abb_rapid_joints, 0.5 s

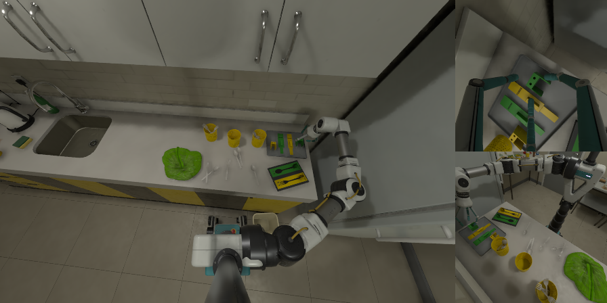R joints 74 62 -65 56 -101 74 -3, 688 -556 79, 34 -3 -94, -94 8 -34, 67, tips 0 -39 200, 35 20 200, -35 20 200. Torso joints 378. Base. Camera 63 -12 1005, 48 0 -88, 0 -100 -1
MoveAbsJ [74.4,61.9,-64.8,56.2,-101.3,73.7,-3.5], vmax, fine, tool0;
g_MoveTo 66.5;
Set_thumb [0.0,-38.8,199.5];
Set_index [34.7,20.1,199.6];
Set_middle [-34.9,19.8,199.6];
Set_torso [377.6];
Set_base [0.0,0.0,0.0];

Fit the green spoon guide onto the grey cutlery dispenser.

MoveAbsJ [74.2,62.0,-64.8,56.2,-101.2,73.5,-3.4], vmax, fine, tool0;
g_MoveTo 65.6;
Set_thumb [0.0,-39.8,199.5];
Set_index [33.7,20.1,199.6];
Set_middle [-33.9,19.8,199.6];
